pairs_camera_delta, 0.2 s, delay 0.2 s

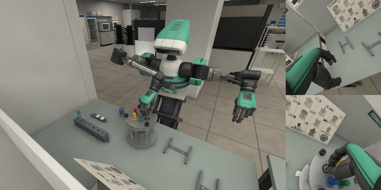R 27 106 753, -4 89 46, -73 29 -62, 9, tips 13 34 124, 24 57 125, 5 59 125, -10 43 56, -22 42 51. L 480 112 668, 0 86 51, 45 -45 77, 46, tips 15 -16 124, 24 -77 125, 6 -77 125, -10 -40 66, -22 -39 60. Base. Camera 703, -1 -86 -51

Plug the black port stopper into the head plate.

R: position x=-1 y=+16 z=+12 rotation rx=+0.6 ry=+0.2 rz=-0.4 grip=-9 thumb thumb_x=+0 thumb_y=+19 thumb_z=-7 index index_x=-2 index_y=-6 index_z=-2 middle middle_x=+0 middle_y=-13 middle_z=-6 ring ring_x=+0 ring_y=-1 ring_z=+0 little little_x=+0 little_y=+0 little_z=+0 | L: position x=+0 y=+0 z=+0 grip=-1 thumb thumb_x=+0 thumb_y=+0 thumb_z=+0 index index_x=+0 index_y=+0 index_z=+0 ring ring_x=+0 ring_y=+0 ring_z=+0 little little_x=+0 little_y=+0 little_z=+0 | base forward=+0 left=+0 turn_left=+0.0
